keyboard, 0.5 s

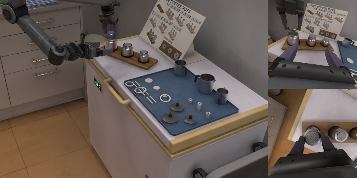R -108 825 1770, 9 98 19, 92 -1 -40, 57. L -132 832 1584, 70 23 68, 70 0 -71, 94. Base. Camera 951, 2 57 82, 100 -3 0

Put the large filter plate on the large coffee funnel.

R> a1 f14 i1 x6
